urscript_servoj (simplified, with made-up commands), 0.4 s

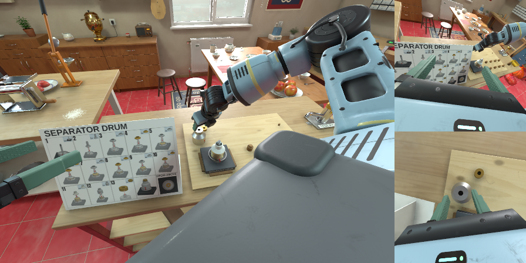R joints -39 128 26 108 -109 36 67, 525 -381 123, 43 -3 -90, -9 -100 -1, 52. L joints 87 52 -55 138 65 -51 -141, 415 55 376, 49 -79 -38, -82 -57 12, 110. Torso joints 479. Base. Head -38 44. Camera 128 -51 584, 57 -44 -69, -62 -79 0
right: servoj([-0.6849, 2.2368, 0.4520, 1.8770, -1.8965, 0.6260, 1.1779])
right: rq_move(134)
left: servoj([1.5169, 0.9016, -0.9680, 2.4088, 1.1278, -0.8821, -2.4606])
left: rq_move(0)
set_torso([0.479])
set_base([0.000, 0.000, 0.0000])
set_head([-0.6643, 0.7665])

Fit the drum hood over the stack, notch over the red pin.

right: servoj([-0.6896, 2.2411, 0.4541, 1.8675, -1.8911, 0.6219, 1.1706])
left: servoj([1.5163, 0.9015, -0.9682, 2.4083, 1.1280, -0.8811, -2.4613])
